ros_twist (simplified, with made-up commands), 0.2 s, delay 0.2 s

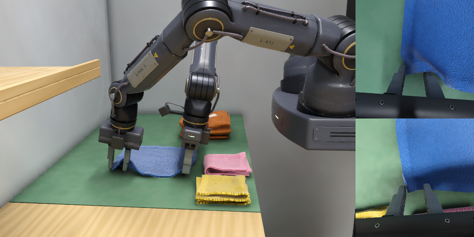R 427 146 807, 18 -1 -98, -1 -100 1, 30. L 622 145 809, 21 -20 -96, -98 -3 -21, 31. Base. Camera 335 1107 1192, 11 -96 -25, -99 -11 -2

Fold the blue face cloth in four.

right_twist: {linear: {x: -0.003, y: 0.013, z: 0.027}, angular: {x: 0.00, y: 0.05, z: 0.04}}
right_gripper: {position: 0.034}
left_twist: {linear: {x: 0.005, y: 0.009, z: 0.027}, angular: {x: 0.03, y: 0.00, z: 0.13}}
left_gripper: {position: 0.035}
cmd_vel: {linear: {x: 0.000, y: 0.000}, angular: {z: 0.00}}
